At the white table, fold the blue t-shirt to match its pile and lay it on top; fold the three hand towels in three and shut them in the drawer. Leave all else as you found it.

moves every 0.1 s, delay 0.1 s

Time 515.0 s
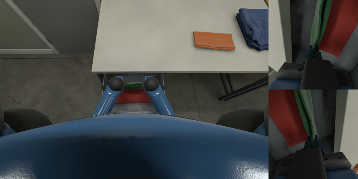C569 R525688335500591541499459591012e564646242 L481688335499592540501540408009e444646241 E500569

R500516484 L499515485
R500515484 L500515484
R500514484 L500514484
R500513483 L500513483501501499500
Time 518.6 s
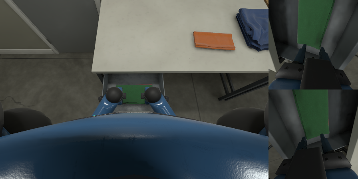C569 R525677313500596527500473596049e570645236 L481677313500596527501527404048e438644234 E500569

R500460517504500500500 L500460517504500500500
R500462526505500500500 L500461526506500500500
R501466532506500500500 L500466532506500500500
R500472535506500499500 L500472535505500500500
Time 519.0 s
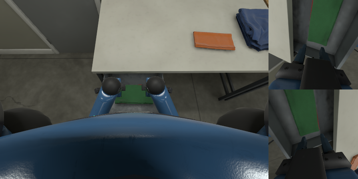C569 R525660324499594534500466594049e562647246 L481661323500594535501534406048e445647245 E500569

R500482535 L501482535503500501500
R501490534501501500500 L501490534
R501493535 L501494536
R501495536499501500500 L501495538499501500500
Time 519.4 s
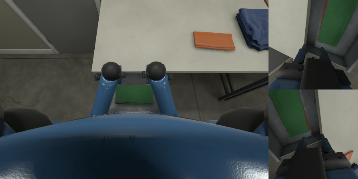C569 R525655339500593537500463593049e554647260 L481655339500593537500537407048e453647259 E500569

R501497538498501500500 L501496540498502500500
R501497539498501500500 L501497542498502500500
R501497540498502500500 L502498543498501500500
R502498540498502500500 L502498542498501500500
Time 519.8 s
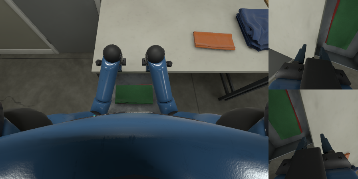C569 R525653356500594533502467594049e549644276 L482654357500594533498533406048e459643276 E500569

R501499539498501500500 L501498541498502500500
R500499539497501500500 L500499541498502500500
R500500538497502500500 L500500540498501500500
R500501538498502500500 L501502540497501500500
